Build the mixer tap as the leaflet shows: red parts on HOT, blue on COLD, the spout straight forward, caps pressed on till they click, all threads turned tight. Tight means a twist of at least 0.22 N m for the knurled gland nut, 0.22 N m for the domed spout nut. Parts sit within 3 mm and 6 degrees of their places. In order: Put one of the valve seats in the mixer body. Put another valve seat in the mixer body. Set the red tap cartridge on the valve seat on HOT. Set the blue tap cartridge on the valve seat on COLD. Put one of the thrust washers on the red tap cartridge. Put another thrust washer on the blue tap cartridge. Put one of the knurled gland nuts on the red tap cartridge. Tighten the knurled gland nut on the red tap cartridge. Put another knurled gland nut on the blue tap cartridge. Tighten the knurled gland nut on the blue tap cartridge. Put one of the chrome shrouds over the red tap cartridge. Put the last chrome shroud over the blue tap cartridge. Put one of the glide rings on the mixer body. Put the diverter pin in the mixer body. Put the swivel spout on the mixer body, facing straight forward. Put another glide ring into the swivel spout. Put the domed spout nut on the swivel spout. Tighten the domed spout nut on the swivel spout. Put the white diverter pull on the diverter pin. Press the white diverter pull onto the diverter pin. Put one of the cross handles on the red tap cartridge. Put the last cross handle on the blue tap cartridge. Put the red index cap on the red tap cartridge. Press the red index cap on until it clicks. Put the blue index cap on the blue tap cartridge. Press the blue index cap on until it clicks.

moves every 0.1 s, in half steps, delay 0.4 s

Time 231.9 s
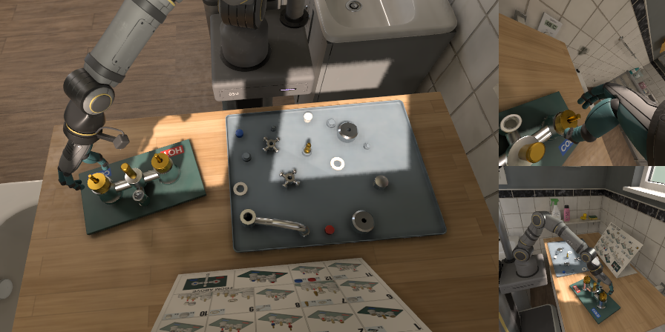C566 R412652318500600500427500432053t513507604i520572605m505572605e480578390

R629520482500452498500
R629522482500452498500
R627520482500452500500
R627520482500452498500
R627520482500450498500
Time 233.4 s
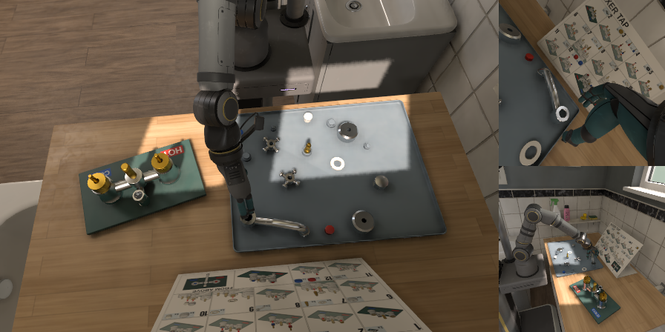C566 R494662305500600500527500404059t513504604i520575605m505575605e488574397

R627520482498452498500
R627520482498452498500
R627520482498452500500
R625520481500452500500
R621518482500454500500
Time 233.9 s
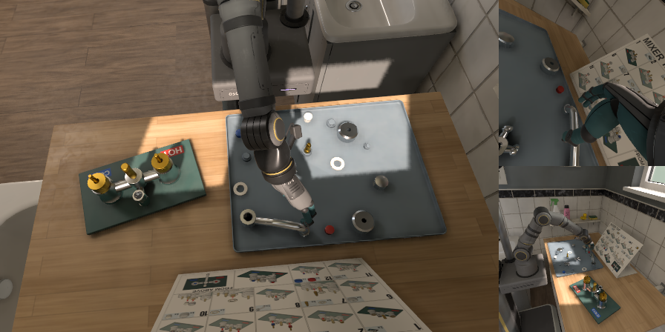C566 R526667301500600501564501423059t513504604i520575605m505575605e490581384

R610518484500458498500
R580524489498468498500
R549530493498478498500
R523522497
R508510500
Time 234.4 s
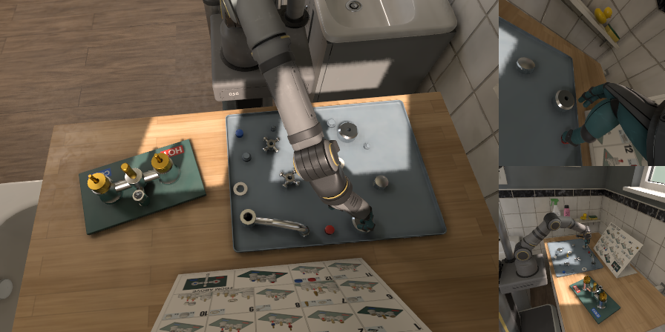C566 R554672296499600501587501451059t513504604i520575605m505575605e499593371

hold
R498500502500500500500
hold
hold
R501510504
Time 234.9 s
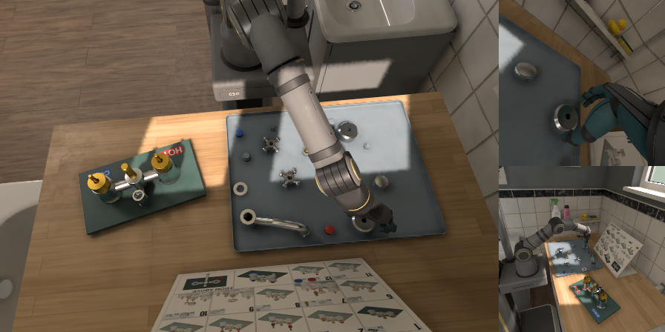C566 R560676296500600500591500460059t513504604i520575605m505575605e501599367

R502524509
R502536509
R501536504
R500526502
R498512500
hold
Rt500505500i500497500m500497500
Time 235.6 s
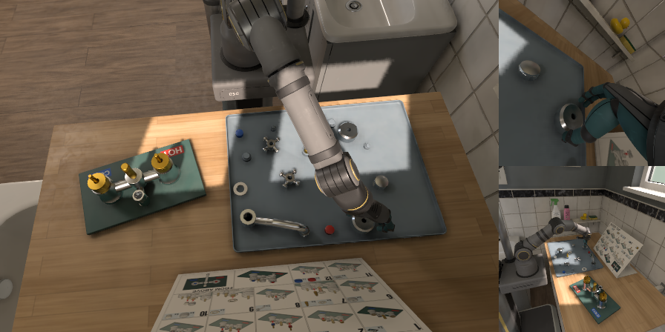C566 R561680297500600500591500460059t513504604i520575605m505575605e501600366

Rt500507500i500495500m500495500
Rm500495500
Rt500506500i500495500m500495500
Rt500501500i500495500m500495500
Rt500503500i500499500m500499500
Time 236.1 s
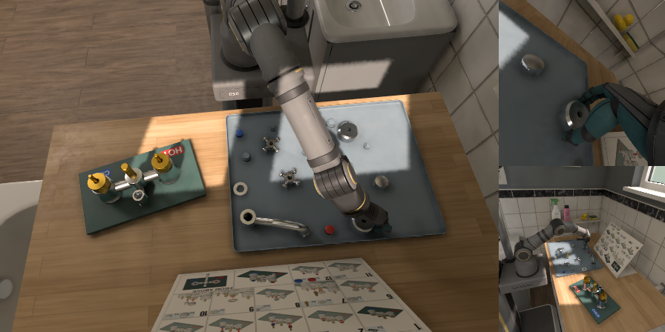C566 R561683297500600500591500460053t513507604i520572605m505572605e501601366

Rt501512499i500496500m500496499
Rt501521497i500493499m500493498
Rt501522496i499491499m500491498
Rt501522496i499489499m500489498
Rt502521496i499488499
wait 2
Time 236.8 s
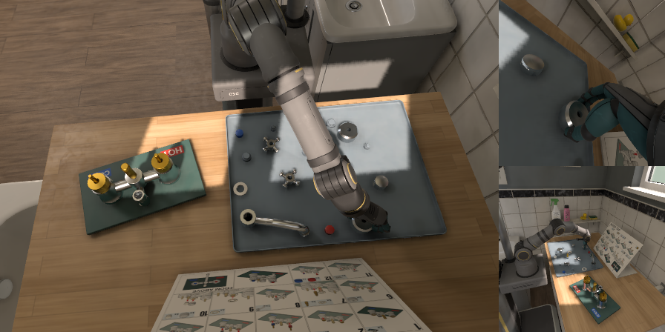C566 R561683297500600500591500460045t513511604i520569605m505569605e501601366

hold
hold
hold
R498498502
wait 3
R494478501500502500500
R485460505500508500500
R454448512500520500500
R424450520500530500500
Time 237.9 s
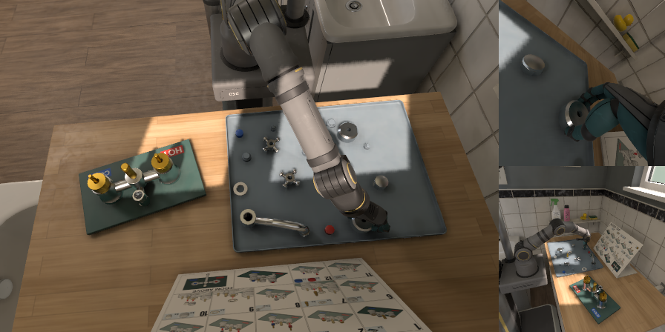C566 R561683297500600500591500460045t513512604i521569605m505569605e501601366

R397456528500538500500
R386462532500542500500
R379468534500544500500
R378468534502546500500
R378468534502546500500
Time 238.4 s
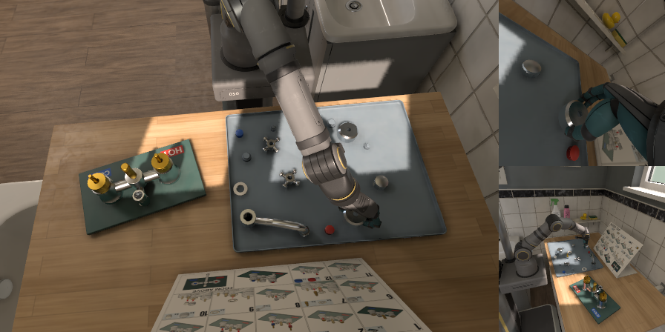C566 R549673300500600500584500445045t513512604i521569605m505569605e495589374

R379468534502544500500
R379468534502544500500
R378468534502544500500
R378468534502544502500
R378468534502544502500
